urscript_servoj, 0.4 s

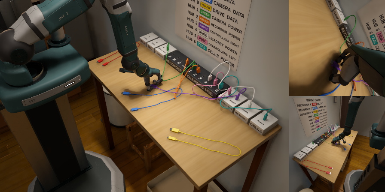R joints -85 62 112 -33 -23, 104 509 -3, 24 5 -97, -23 97 0, 12, tips 17 27 106, 18 66 107, 6 43 74. Torso joints 699. Base. Camera 921 -98 897, -61 40 -68, 59 81 -5
servoj([-1.4832, 1.0751, 1.9570, -0.5743, -0.3978])
rq_move(222)
set_thumb([0.017, 0.027, 0.106])
set_index([0.018, 0.066, 0.107])
set_middle([0.006, 0.043, 0.074])
set_torso([0.699])
set_base([0.000, 0.000, 0.0000])

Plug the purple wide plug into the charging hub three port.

servoj([-1.4818, 1.0802, 1.9566, -0.5789, -0.3986])
rq_move(239)
set_thumb([0.017, 0.032, 0.106])
set_index([0.018, 0.063, 0.108])
set_middle([0.006, 0.043, 0.075])
set_base([0.000, 0.000, -0.0001])
